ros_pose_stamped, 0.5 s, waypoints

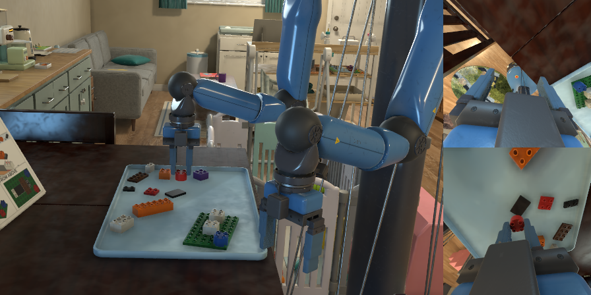R 386 -310 68, -1 -1 -100, 77 -64 0, 30. L 536 218 100, 0 0 -100, 0 -100 0, 94. Base. Camera 1182 784 547, -62 -73 -29, -77 64 4
right_pose: {position: {x: 0.3862, y: -0.3099, z: 0.0683}, orientation: {x: 0.906, y: 0.423, z: -0.005, w: 0.002}}
right_gripper: {position: 0.0300}
left_pose: {position: {x: 0.5360, y: 0.2177, z: 0.0999}, orientation: {x: -1.000, y: 0.000, z: 0.001, w: 0.000}}
left_gripper: {position: 0.0940}
base: {forward: 0.0000, left: 0.0000, turn_left: 0.000}

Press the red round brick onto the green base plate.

right_pose: {position: {x: 0.4906, y: -0.1386, z: 0.0627}, orientation: {x: 0.932, y: 0.363, z: -0.002, w: -0.002}}
right_gripper: {position: 0.0182}
left_pose: {position: {x: 0.5361, y: 0.2178, z: 0.0999}, orientation: {x: -1.000, y: 0.000, z: 0.001, w: 0.000}}
base: {forward: -0.0001, left: -0.0002, turn_left: 0.000}
